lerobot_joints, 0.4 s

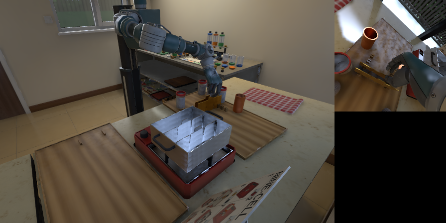R joints 85 29 -105 99 54 -78 101, 554 -51 873, -16 6 -99, 90 -40 -17, 15, tips 15 32 124, 24 61 125, 6 62 126, -10 40 66, -21 39 60. Torso joints 712. Base. Camera 831 -929 1277, -47 72 -50, 84 54 -2
{"j1.pos": 84.5, "j2.pos": 29.5, "j3.pos": -104.8, "j4.pos": 98.8, "j5.pos": 54.5, "j6.pos": -78.2, "j7.pos": 101.3, "grip.pos": 15, "thumb_x.pos": 15.1, "thumb_y.pos": 31.8, "thumb_z.pos": 124.3, "index_x.pos": 24.0, "index_y.pos": 61.4, "index_z.pos": 125.5, "middle_x.pos": 6.0, "middle_y.pos": 61.5, "middle_z.pos": 125.5, "ring_x.pos": -9.7, "ring_y.pos": 40.0, "ring_z.pos": 66.2, "little_x.pos": -21.0, "little_y.pos": 38.8, "little_z.pos": 59.8, "t1.pos": 711.5, "forward.pos": 0.0, "left.pos": 0.0, "turn_left.pos": 0.0}

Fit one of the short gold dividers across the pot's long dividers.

{"j1.pos": 83.3, "j2.pos": 29.3, "j3.pos": -105.1, "j4.pos": 98.0, "j5.pos": 53.3, "j6.pos": -77.3, "j7.pos": 101.5, "grip.pos": 15, "thumb_x.pos": 15.1, "thumb_y.pos": 32.0, "thumb_z.pos": 124.3, "index_x.pos": 24.0, "index_y.pos": 61.4, "index_z.pos": 125.5, "middle_x.pos": 6.0, "middle_y.pos": 61.7, "middle_z.pos": 125.8, "ring_x.pos": -9.7, "ring_y.pos": 40.1, "ring_z.pos": 65.6, "little_x.pos": -20.7, "little_y.pos": 38.7, "little_z.pos": 59.8, "t1.pos": 711.4, "forward.pos": 0.0, "left.pos": 0.0, "turn_left.pos": 0.0}
